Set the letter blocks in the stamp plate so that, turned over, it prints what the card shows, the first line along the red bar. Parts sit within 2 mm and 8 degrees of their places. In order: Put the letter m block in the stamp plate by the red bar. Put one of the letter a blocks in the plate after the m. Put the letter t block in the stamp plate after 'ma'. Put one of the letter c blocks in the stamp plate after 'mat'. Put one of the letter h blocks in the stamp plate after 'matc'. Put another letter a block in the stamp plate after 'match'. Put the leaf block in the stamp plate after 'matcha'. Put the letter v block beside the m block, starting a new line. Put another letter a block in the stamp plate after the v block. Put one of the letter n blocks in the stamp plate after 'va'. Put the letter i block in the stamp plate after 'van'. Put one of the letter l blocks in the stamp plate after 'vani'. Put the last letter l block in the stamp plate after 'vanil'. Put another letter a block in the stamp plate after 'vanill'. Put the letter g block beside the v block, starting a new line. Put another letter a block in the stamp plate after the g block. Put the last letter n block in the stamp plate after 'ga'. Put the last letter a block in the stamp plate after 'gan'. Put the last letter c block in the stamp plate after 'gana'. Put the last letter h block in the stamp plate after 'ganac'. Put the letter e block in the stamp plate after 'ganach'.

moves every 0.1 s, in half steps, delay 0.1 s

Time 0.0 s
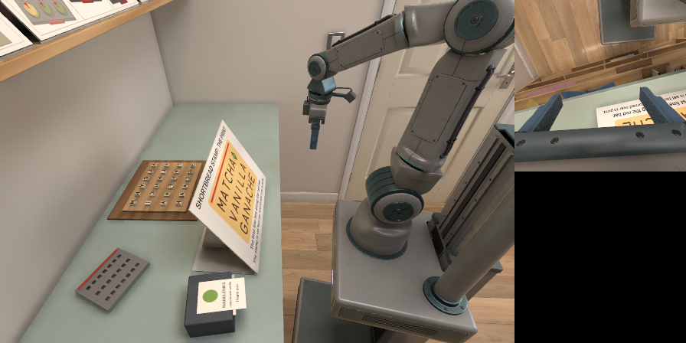C539 R543619438500600501477501403110e593524375

hold
E499490
E497466
E495440
E494427
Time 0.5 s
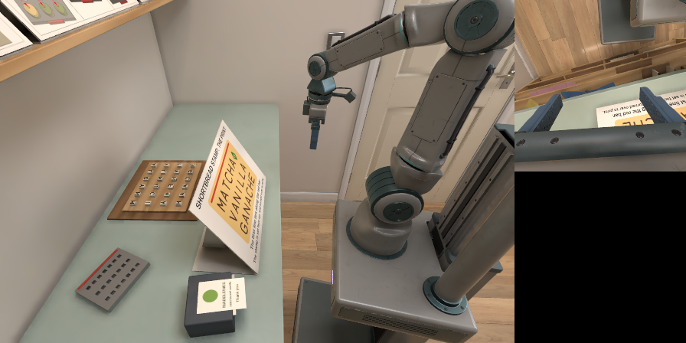C539 R543619438500600501477501403110e593524375

E495437
hold
hold
hold
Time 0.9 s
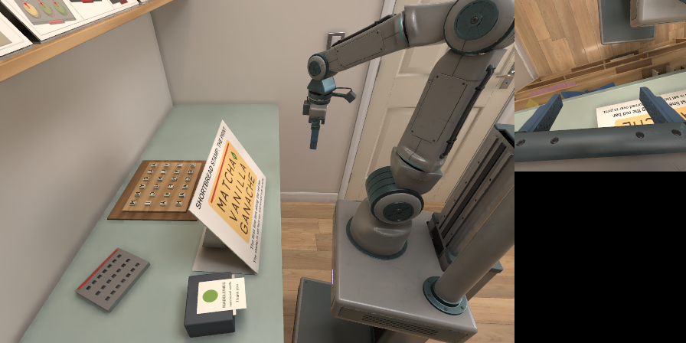C539 R543619438500600501477501403110e593524375

hold
hold
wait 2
R500496500
R500484500e500486500
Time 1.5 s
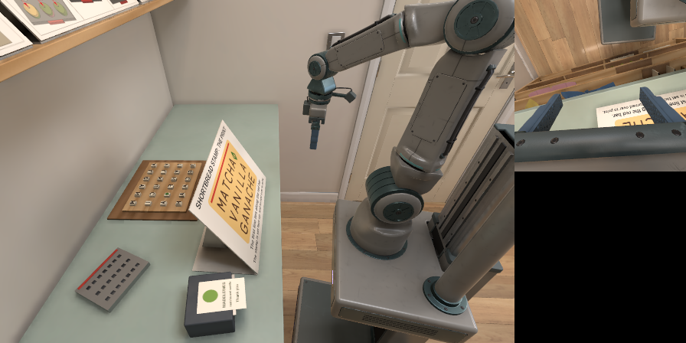C539 R543618438500600501477501403110e593524375

R500468500e500468500
R500456500e502458500
R500448500e506458499
R500452500e504458499
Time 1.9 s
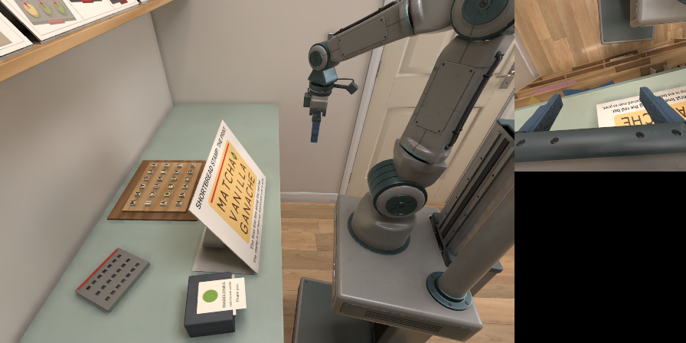C539 R543609438500600501477501403110e594516375

R500458500e500458500
R500462500e498458500
R500464500e496458501
R500474500e490460502
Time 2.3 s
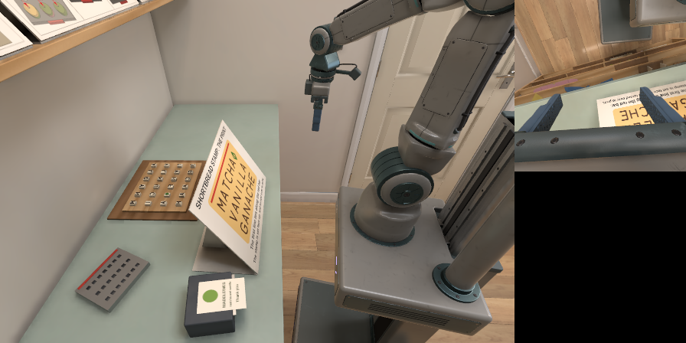C539 R543600438500600501477501403110e594507375

hold
hold
hold
hold
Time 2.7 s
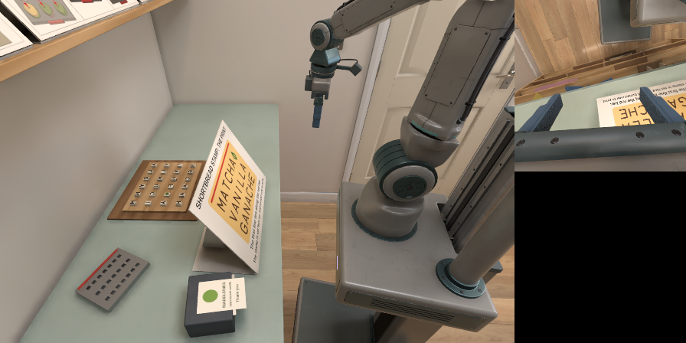C539 R543599438500600501477501403110e592504375

hold
B500500499
B500500495
B500500488
B500500479
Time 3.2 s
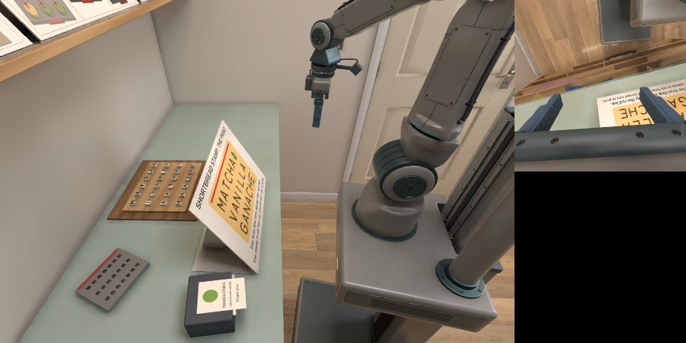C539 R544599439500600501475501403110e593504375

B500500471
B500500463
B500500457
R503500501 B500500451
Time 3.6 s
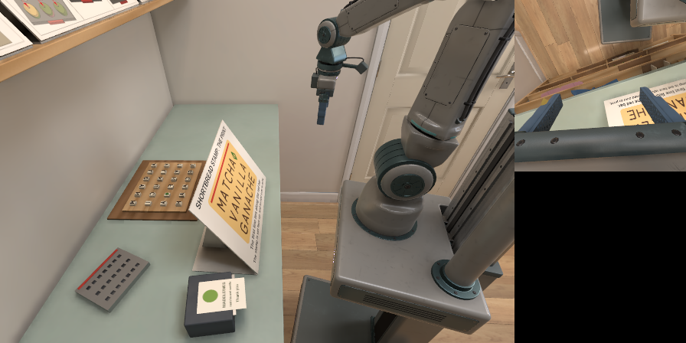C539 R551599443500600501467501406110e594504375

B500500445
B500500439
B500500434
B500500429
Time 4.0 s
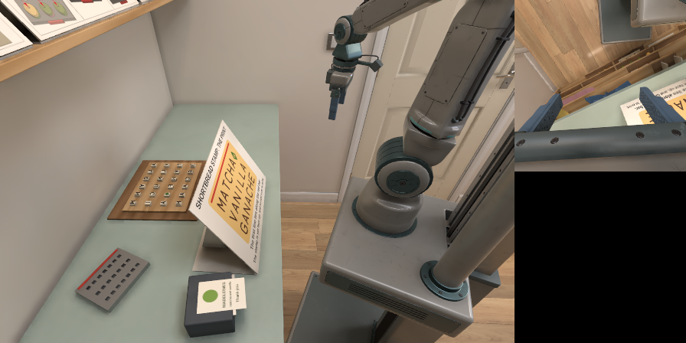C539 R567599450500600500449501414110e595504375

B500500425
B500500421
B500500419
B500500417
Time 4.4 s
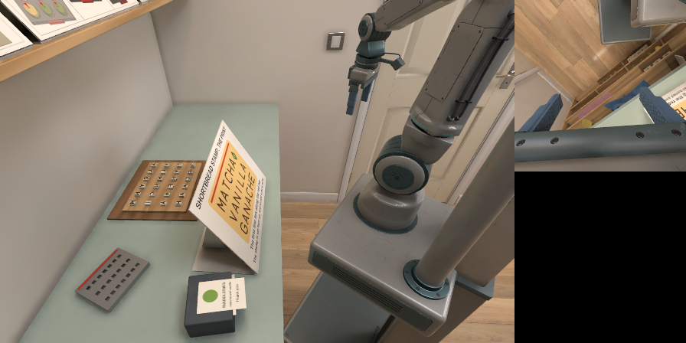C539 R584599454501600500433501426110e597504375

B500500415
B500500414
B500500415
B500500417
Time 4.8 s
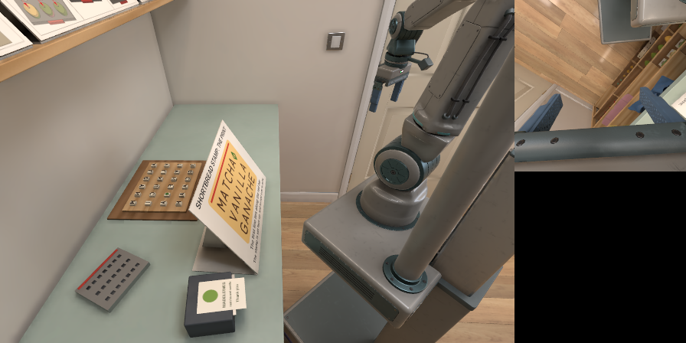C539 R606599454501600500417501445110e599504374

B500500418
B500500420
B500500423
B500500428
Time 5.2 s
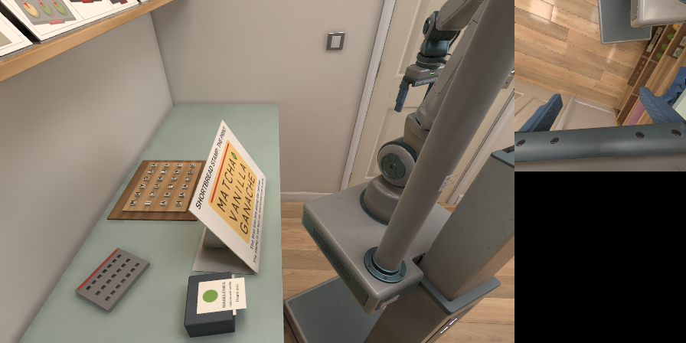C539 R629599448501600500405501469110e601504373

B500500432
B500500437
B500500443
B500500450
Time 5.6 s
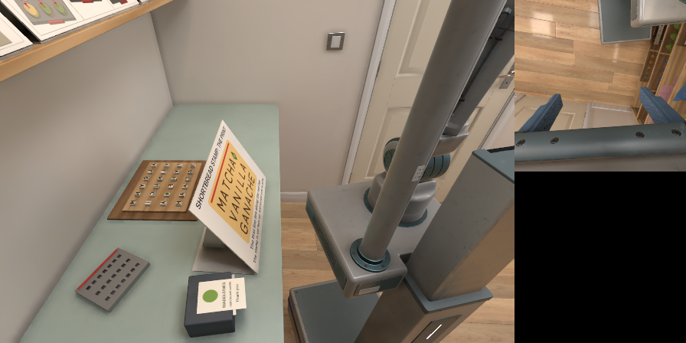C539 R643599441501600500401501486110e602504371

B500500456
B500500463
B500500470
B500500478
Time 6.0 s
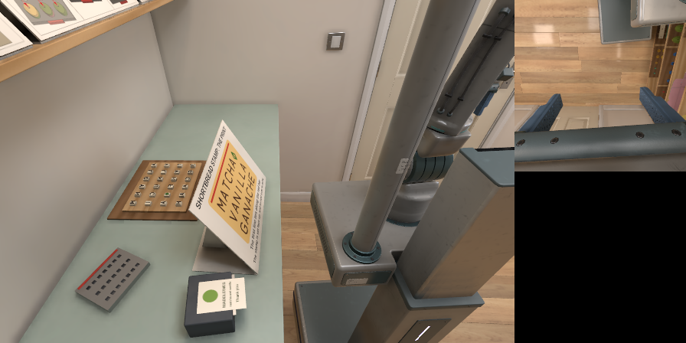C539 R652599434501600500400501499110e602504371

R498500502 B500500485
B500500493
B506500498
B519500501
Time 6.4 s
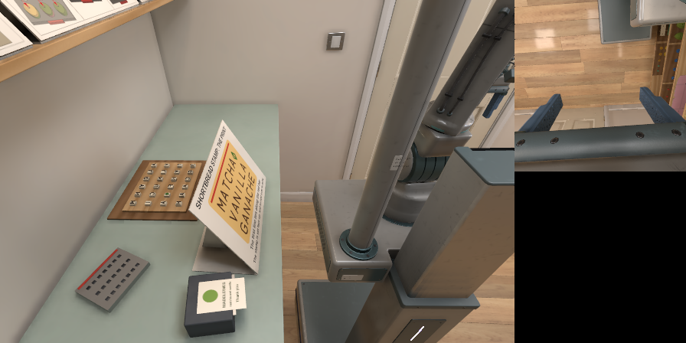C539 R654599432501600500400501502110e603504371

B535500501
B547500501
B552500500
B551500500
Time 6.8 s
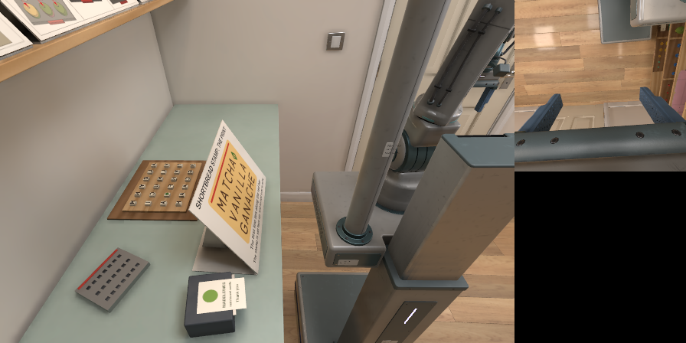C539 R655599451501600500400501502110e603504389

B543500500
B530500500
B514500500
B503500503
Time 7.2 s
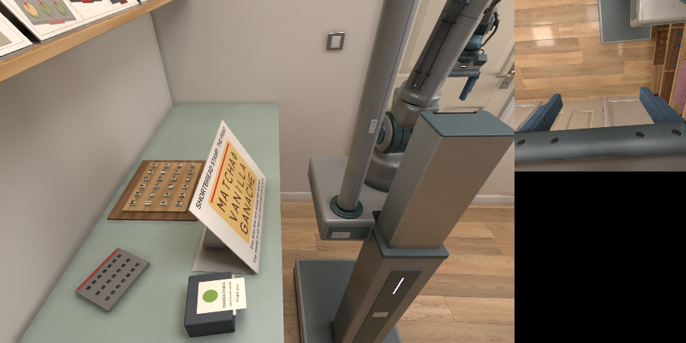C539 R655599465501600499400501502110e603504403

B498500510
B499500520
B500500529
B500500536
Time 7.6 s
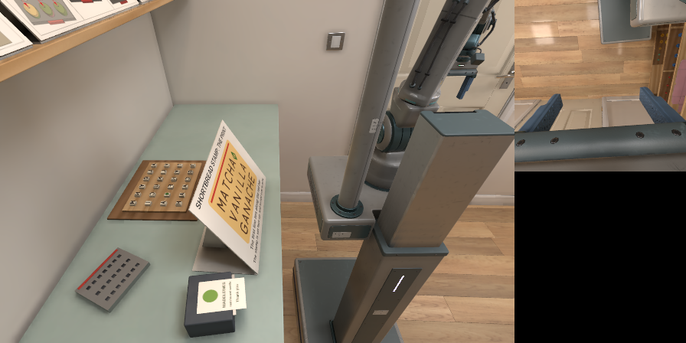C539 R652599467501600500400501499110e603504403

B500500543
R498500500 B500500550
B500500556
B500500561
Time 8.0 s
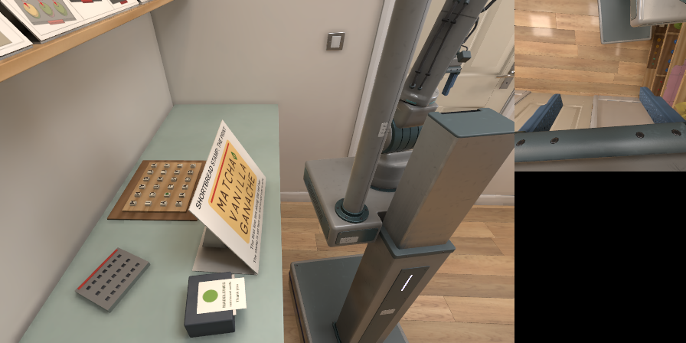C539 R642599474501600500401501485110e602504404

B500500567
B500500572
B500500576
B500500579
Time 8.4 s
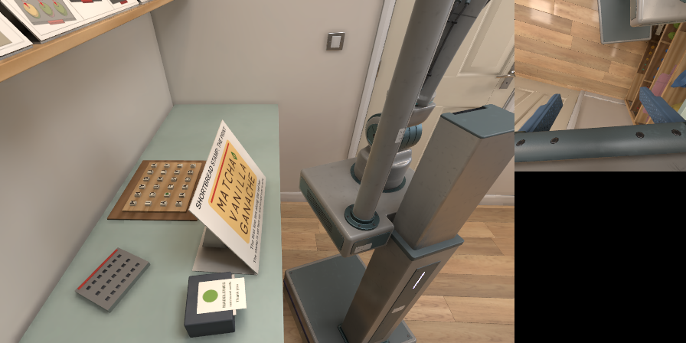C539 R624599483501600500407501463110e601504406

B500500582
B500500584
B500500585
B500500585
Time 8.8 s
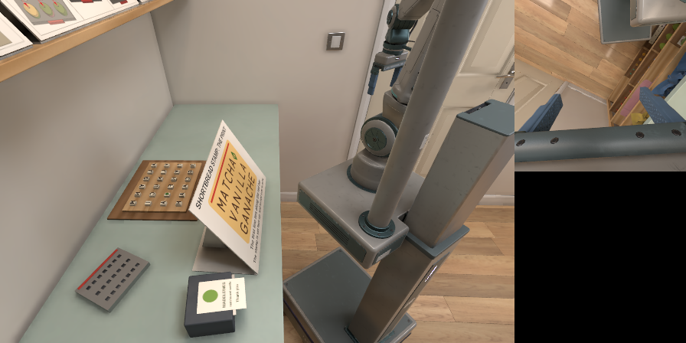C539 R605599487501600500417501444110e599504407

B500500584
B500500582
B500500579
B500500576
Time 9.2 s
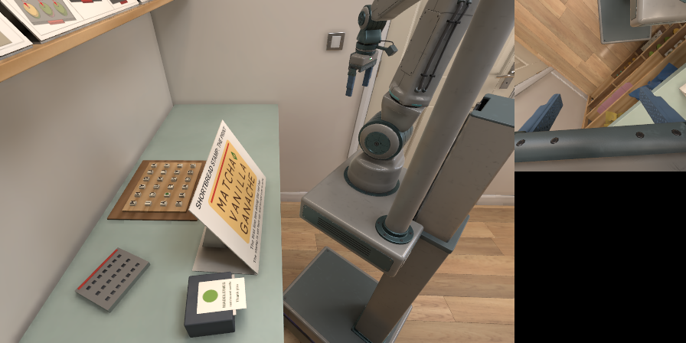C539 R583599486501600500434501425110e597504407

B500500572
B500500568
B500500562
B500500556
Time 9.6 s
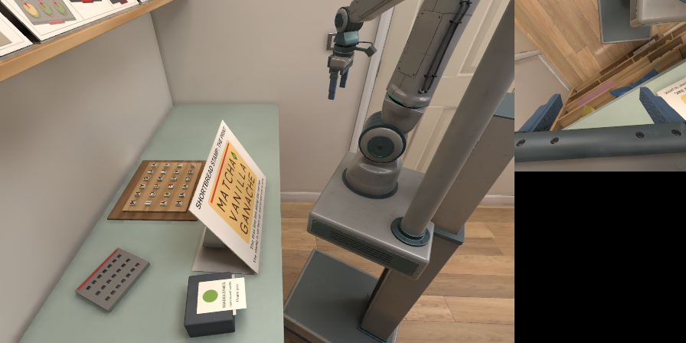C539 R563599481500600500453501412110e595504408

B500500549
B500500542
B500500534
B500500526
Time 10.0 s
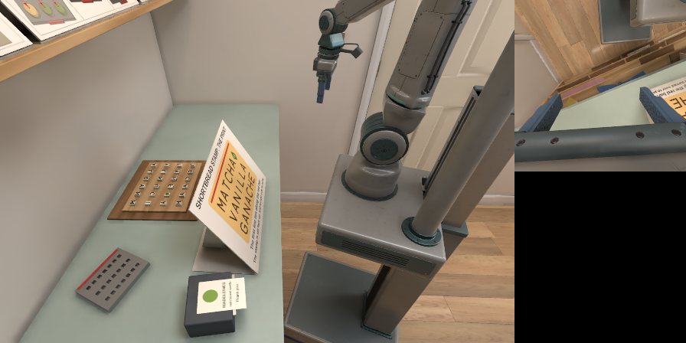C539 R553599477500600501464501407110e594504407

B500500519
R501500502 B500500511
R503500501 B502500507
B507500514
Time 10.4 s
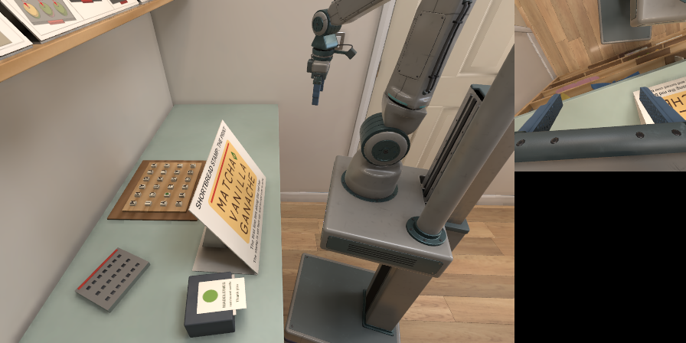C539 R550599475500600501469501405110e594504408

B516500532
R496500499 B524501549
R494500500 B529502560
B530502562
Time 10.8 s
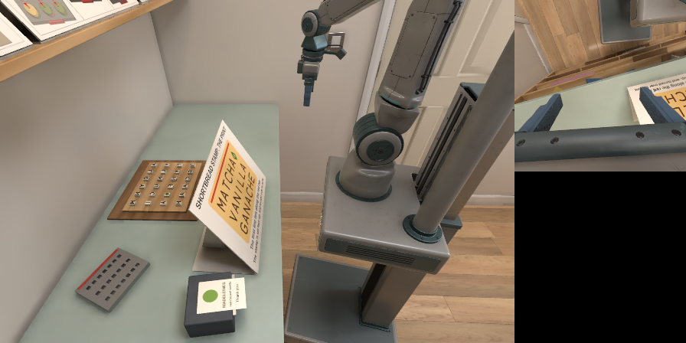C539 R535599471500600501479501402110e584504409

B527501554
B521501541
B512500525
hold
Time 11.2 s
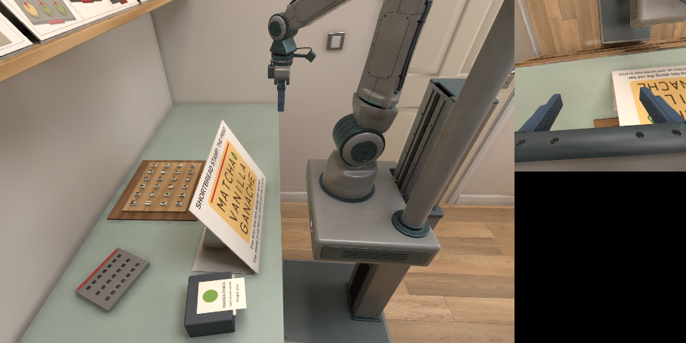C539 R514599464500600501494501400110e573504410

hold
R504500502
hold
hold
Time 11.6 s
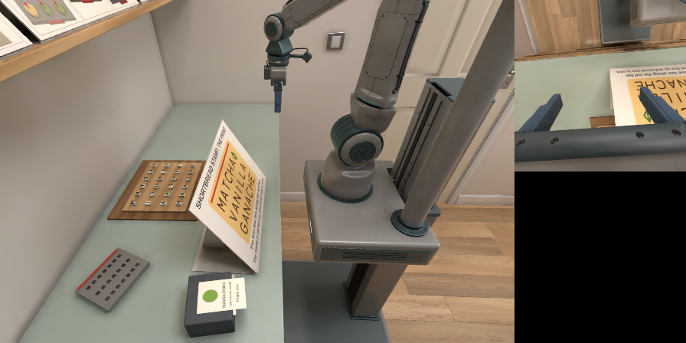C539 R514599464500600501494501400110e574504410

hold
B502500500
B508500500
B513500501
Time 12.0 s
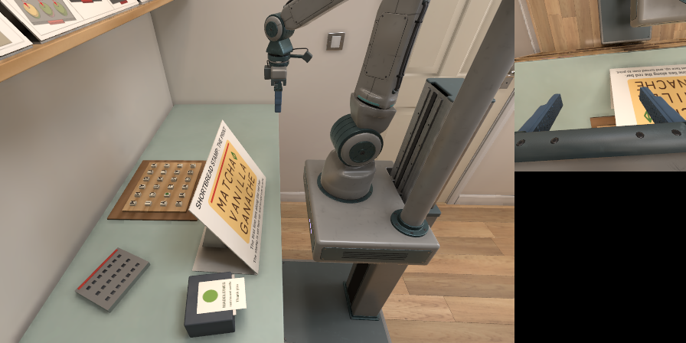C539 R514599464500600501494501400110e572504410

B511500501
hold
hold
hold
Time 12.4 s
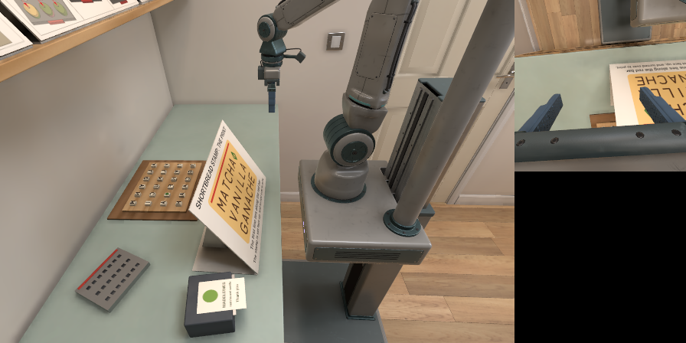C539 R510599464500600501494501400110e570504410

hold
hold
R500498500
R494496500502504500500
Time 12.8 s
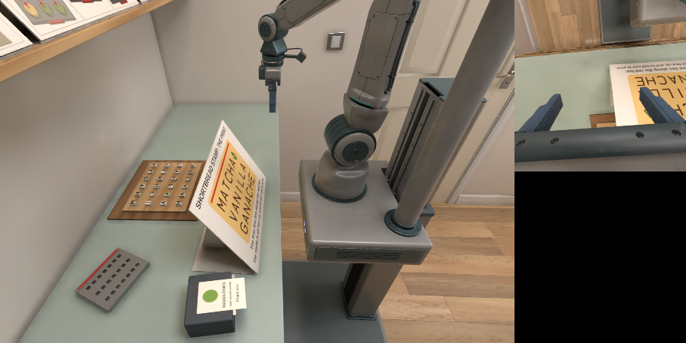C539 R510599464500600501494501400110e570504410

R484494501502512500500
R474492499504518500500
R464490498504524500500
R454488496506530500500
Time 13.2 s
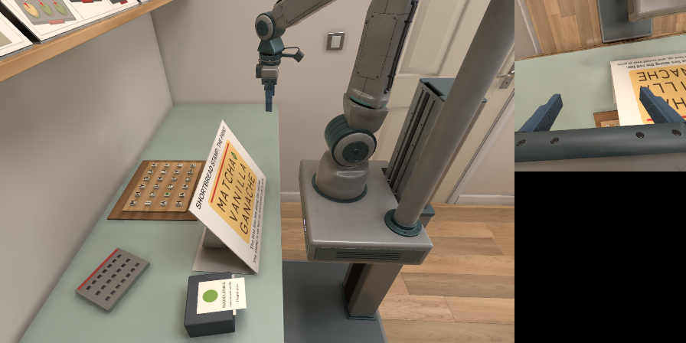C539 R506598464500600503484503401110e566504410

R446486495506536500500
R437486491506540500500
R429488486506544502500
R421492478506548504500
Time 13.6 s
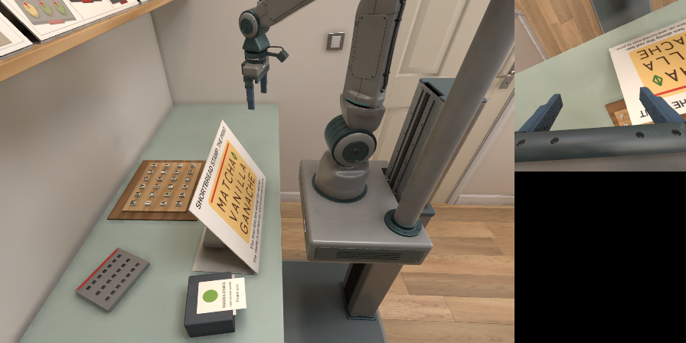C539 R493595463502600507458507410110e556503409

R416496472506550504500
R414500468504550506500
R414506462502552506500e444508501
R416508456500552506500e446510507
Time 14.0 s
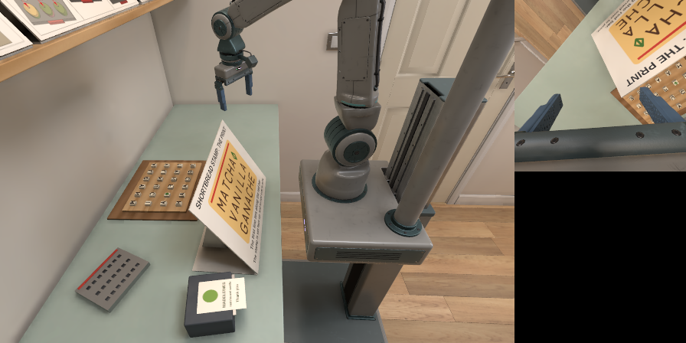C539 R472594455502599510424508436110e543505408

R420512454496552506500e446510507
R421514448496548506500e448512505
R427516448496546506500e452514506
R435516451494544506500e456514508
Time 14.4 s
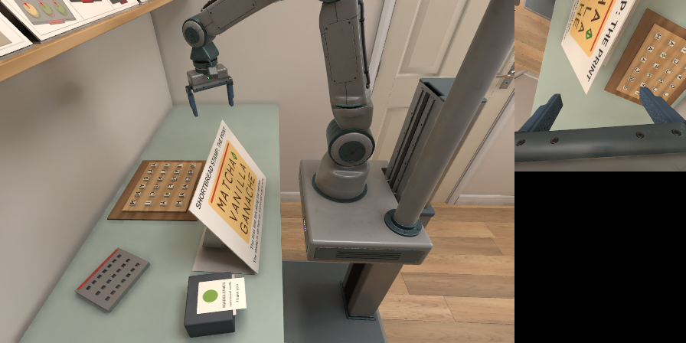C539 R457597446502600508407505464110e531507410

R445516453492540504500e460512508
R454516456492536502500e466512508
R460514462494530502500e472512505
R468510470494522502500e478510505
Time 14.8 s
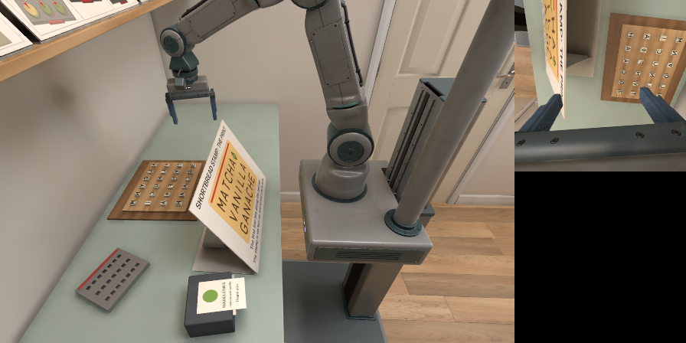C539 R445600436501600503400501492110e523510411

R479506477496516502500e484506505
R487504487496510500500
R494502494498504500500
hold
